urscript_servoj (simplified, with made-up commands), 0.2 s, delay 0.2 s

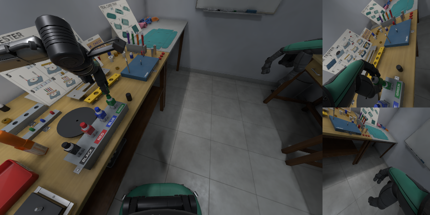R joints 97 93 -71 108 93 -68 4, 491 -423 200, 0 0 -100, 98 20 0, 47, tips 15 16 125, 24 77 125, 6 78 125, -9 41 66, -21 39 60. L joints 104 61 -84 128 59 -97 89, 486 203 154, 1 0 -100, -90 -43 -1, 19, tips 15 -30 124, 24 -64 125, 6 -66 125, -10 -43 56, -22 -42 51. Torso joints 189. Base. Camera 167 -3 428, 63 -2 -78, -3 -100 1
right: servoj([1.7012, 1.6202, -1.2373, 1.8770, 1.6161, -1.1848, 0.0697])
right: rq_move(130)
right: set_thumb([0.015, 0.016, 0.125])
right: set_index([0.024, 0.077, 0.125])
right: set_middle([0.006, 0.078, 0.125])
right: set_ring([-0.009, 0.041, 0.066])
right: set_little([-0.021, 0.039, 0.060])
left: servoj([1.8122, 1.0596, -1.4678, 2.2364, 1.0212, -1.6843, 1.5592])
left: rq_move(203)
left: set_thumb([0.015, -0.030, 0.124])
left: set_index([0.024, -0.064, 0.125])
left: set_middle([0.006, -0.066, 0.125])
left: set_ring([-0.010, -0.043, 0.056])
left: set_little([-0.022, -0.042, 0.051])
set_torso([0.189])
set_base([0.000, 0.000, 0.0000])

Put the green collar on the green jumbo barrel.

right: rq_move(131)
right: set_thumb([0.015, 0.015, 0.125])
right: set_middle([0.006, 0.077, 0.125])
right: set_ring([-0.009, 0.041, 0.067])
left: servoj([1.8091, 1.0582, -1.4665, 2.2337, 1.0318, -1.6896, 1.5609])
left: rq_move(242)
left: set_thumb([0.017, -0.044, 0.120])
left: set_index([0.023, -0.058, 0.123])
left: set_middle([0.006, -0.060, 0.123])
left: set_little([-0.021, -0.041, 0.051])
set_base([0.000, 0.000, -0.0002])
